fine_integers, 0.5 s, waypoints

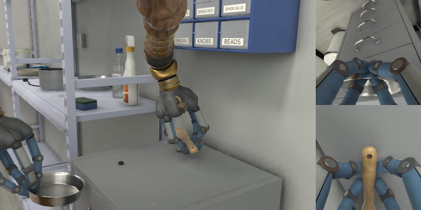R 775 90 45, 31 -14 -94, -34 90 -25, 27, tips 0 -23 178, 25 2 178, 2 23 178, -23 0 177. L 336 144 -6, 35 -22 -91, -26 91 -31, 4, tips 0 12 178, 11 0 179, 0 -11 179, -10 -1 179. Camera 253 -629 350, 48 85 -21, 87 -49 1
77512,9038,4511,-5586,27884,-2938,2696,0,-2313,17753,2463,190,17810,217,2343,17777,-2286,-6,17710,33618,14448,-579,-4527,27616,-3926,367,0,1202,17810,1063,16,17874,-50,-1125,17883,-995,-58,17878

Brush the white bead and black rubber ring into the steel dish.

82046,9563,4464,-9426,25091,-2825,1179,100,-111,16452,-951,-763,15510,-297,-957,15578,676,522,15735,33595,14425,-520,-4518,27592,-3949,0,0,-1162,16191,-2045,-879,15664,641,2570,14985,2603,337,14978
